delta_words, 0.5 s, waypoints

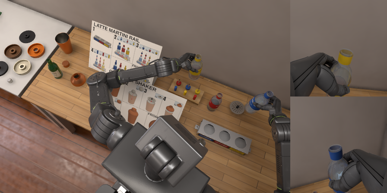R 482 894 397, -46 64 62, 81 1 59, 48, tips 12 14 104, 17 74 107, 3 75 106, -11 74 102, -23 74 92. L 239 921 588, 81 58 -12, -15 0 -99, 48, tips 13 -9 105, 17 -69 105, 3 -71 105, -11 -69 102, -23 -66 92. Base. Camera 1243, 0 91 42, 100 0 0

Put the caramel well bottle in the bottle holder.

R left 7 up 3 away 3 tipaway 0 close 15t501528492i500494500m502483498r500496500l500500500 L left 8 up 2 away 3 ccw 1 close 14t502468492i500517497m501511498r501504500l500500500 B506482488
